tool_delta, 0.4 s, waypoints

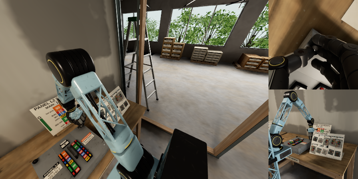R -498 713 498, 0 100 0, 100 0 1, 5, tips 0 -9 173, 30 7 175, 0 19 178, -30 7 176. Base. Camera 836, 0 56 83, 100 0 0

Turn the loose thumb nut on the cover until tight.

R498500508500500500501t500492501i500512502m500500499r500512502 B500500501
